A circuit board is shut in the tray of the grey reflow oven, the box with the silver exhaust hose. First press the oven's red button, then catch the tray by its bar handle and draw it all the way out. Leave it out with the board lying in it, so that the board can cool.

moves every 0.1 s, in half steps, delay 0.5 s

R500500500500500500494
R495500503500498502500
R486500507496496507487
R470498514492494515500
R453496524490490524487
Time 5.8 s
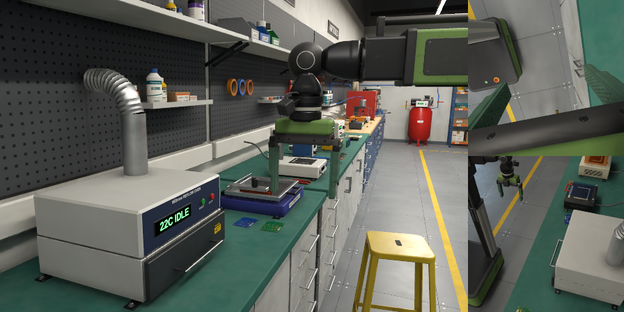C511 R536555432500600500409500541110e560488426

R439490533488486532500
R433484542489486539486
R429478549490486543500
R430470556492488543484
R430464562496490544500
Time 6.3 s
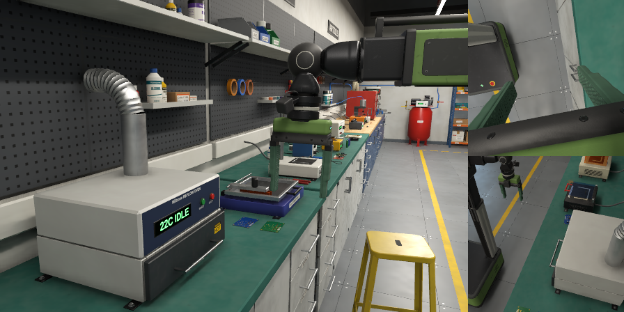C511 R531555434493600496408495538079e560488430

R433458569500492545484
R437452578504494546500
R441446585506496546486
R446442592508500547500
R452438600510502545478
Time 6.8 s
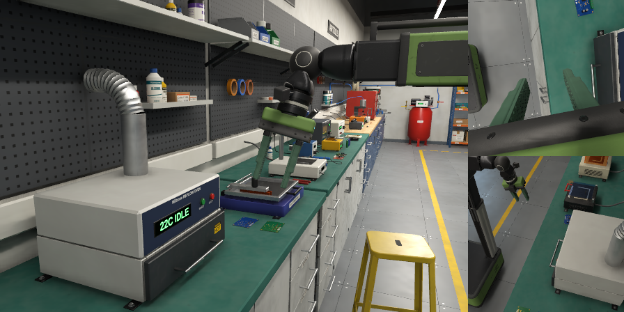C511 R516551444465593487409470530049e563488443

R459434607512506544500
R468430614515508542500
R477428618517510541500
R486428622520514539500
R494428624520516537500
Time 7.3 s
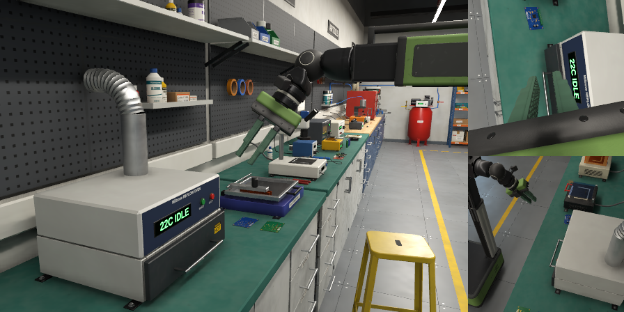C511 R503540462437577489424441526009e567488457

R502430626521518534500
R512432626521520532500
R520434626522520530500
R527436623521522525500
R532440618521522523500
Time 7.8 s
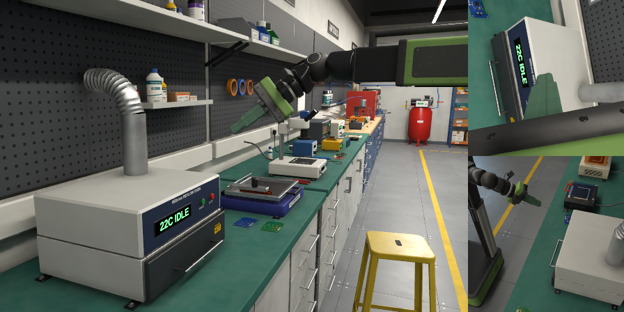C511 R498524490415553504449417522000e574488471

R532450602518522519500
R528462576513516513500
R518476545508510508500
R509486523503506505500
hold
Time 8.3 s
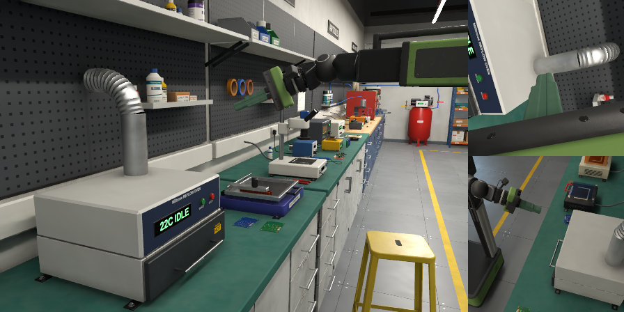C511 R503511516409534524469406514000e581488482

hold
hold
hold
R500502500
R500508500e500508500
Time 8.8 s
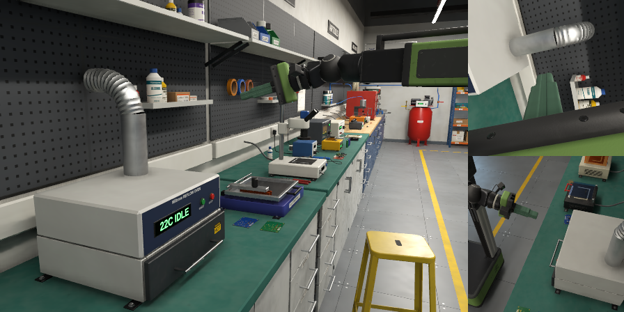C511 R506507524409528531474404512000e584488486

R500516500e500518500
R500528500e500528500
R500536500e500538500
R500546500e500544500
R500556500e500550500
R500564500e498554501
R500566500e498556501
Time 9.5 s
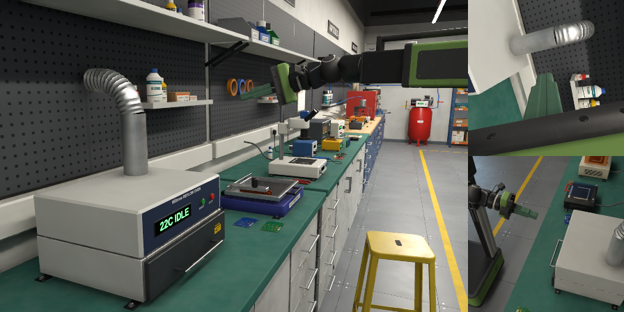C511 R506510524409528531474404512000e584491486

R500566500e498556501
R502562500501500502500e500556500
R502562500e500556500
R501562502e500556500
R500560502e500556502
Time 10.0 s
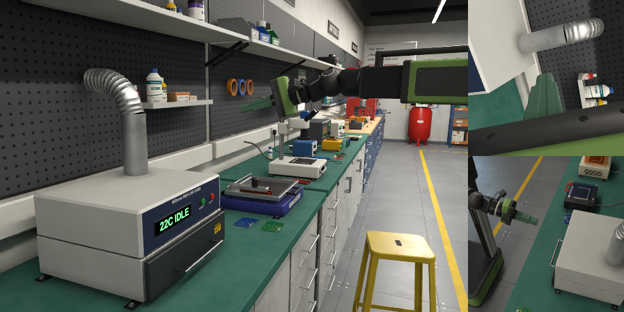C511 R506520524409529531473404512000e584502486

R500560500e500556500
R500560500e500556500
R500562500e500556500
R500562500e500556500
R500562500e500556500
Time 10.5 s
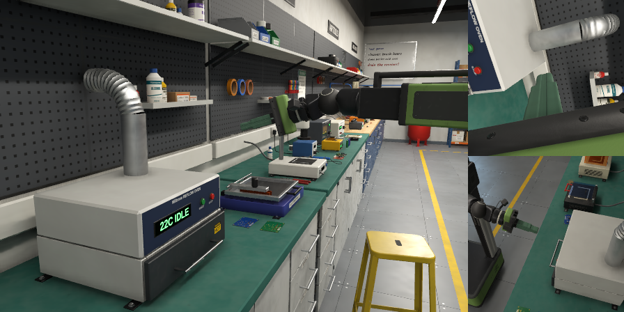C511 R506533524410530531473405512000e584514486

R500562500e500556500
R500562500e500556500
R500560500e500556500
R500560500e500556500
R502562500e500556500
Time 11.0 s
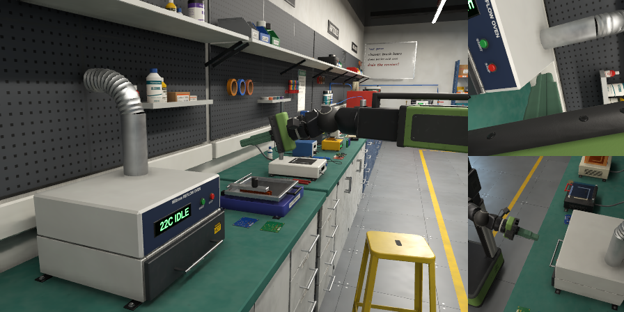C511 R506545524410530531473405512000e584527486

R502560500e500556500
R501562502e500556502
R500562502e500556502
R500560500e500556500
R500560500e500556500
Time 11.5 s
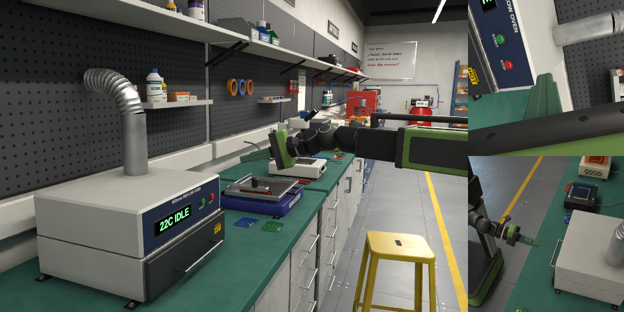C511 R506558524410530531473404512000e584539486

R500560500e500556500
R500560500e500556500
R500558500e500556500
R500552500e502556499
R500542500e502550500
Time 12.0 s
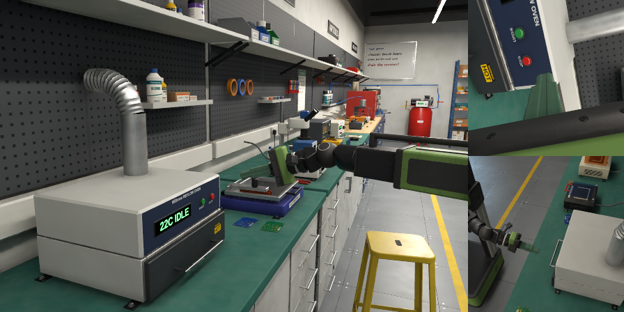C511 R506570524410530531473405512000e584552486

R500532500e502536500
R502520500e500522500
hold
hold
hold
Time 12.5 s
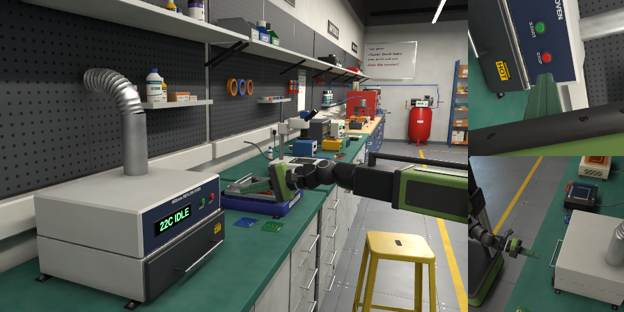C511 R506582524409529531474404512000e584564486

R498500501
R485502501
R467504499
R441504499499500498500
R419506502
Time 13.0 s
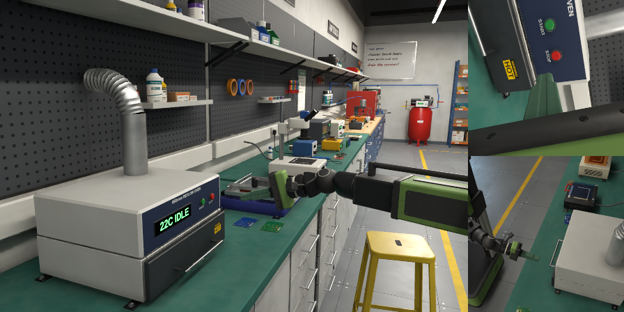C511 R506585524409528531474404511000e584567486

R411504512
R417504520
R436502520
R455500516
R470498514
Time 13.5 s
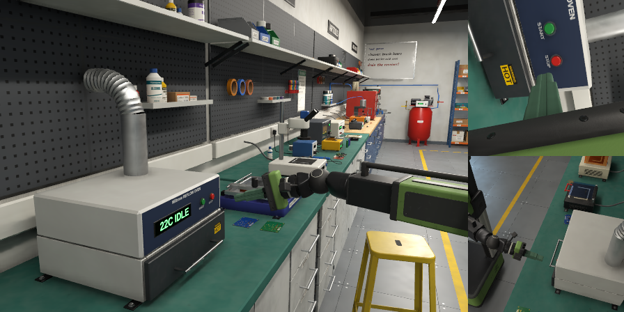C511 R497586524409529531473404512000e576567487

R479498512
R486498507
hold
hold
R507500496
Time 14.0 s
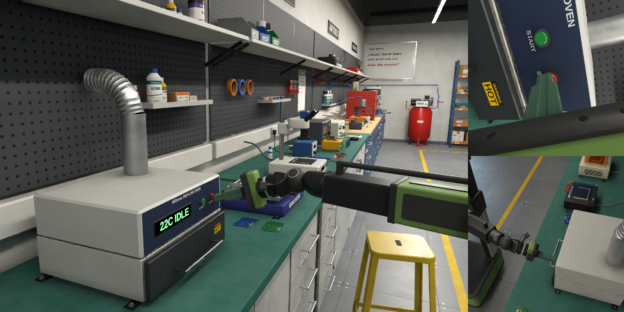C511 R484587528409529531473404512000e563567491

R524502483499500498532
R545516455496496493500
R558532427491488488500
R550550407484482482500
R533564401477476476500
R512570404473474473500
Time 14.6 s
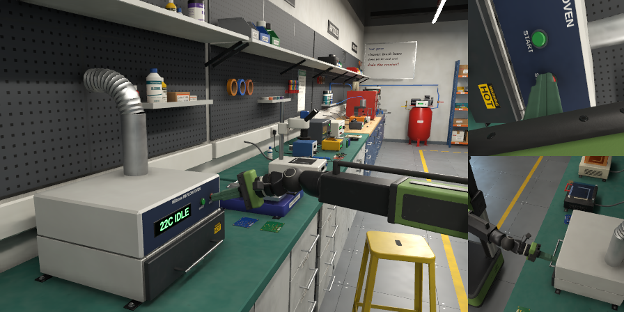C511 R484587528410530531473404512000e564567490

R498572409472474471500
R488572419471478467500
R481570430469482464500
R470570454470486462500
R458566476472490461500
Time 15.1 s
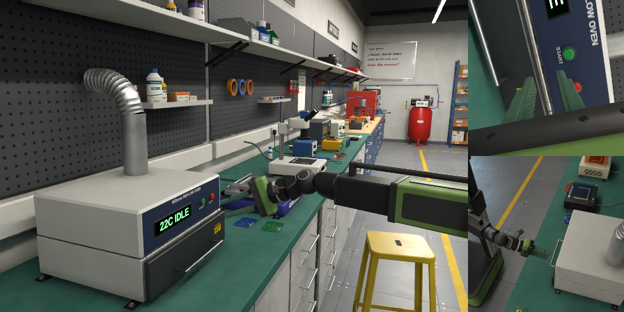C511 R493595512411543518460410518032e571567483

R454560494478494462500
R456550502483498465500
R467540503488500471500
R473532500489500475500
R482524498492500482500
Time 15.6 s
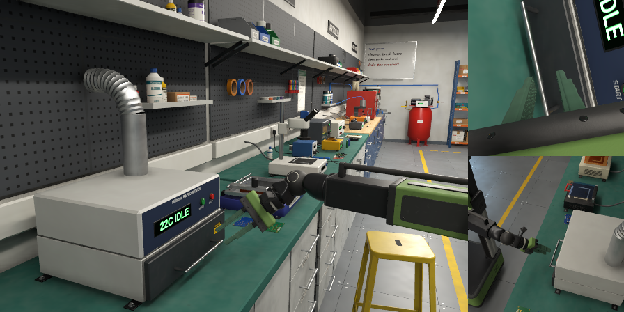C511 R489610497423564495438427529032e558567486

R488518499493500486500
R492512498496500491500
hold
hold
R500500500500500500468
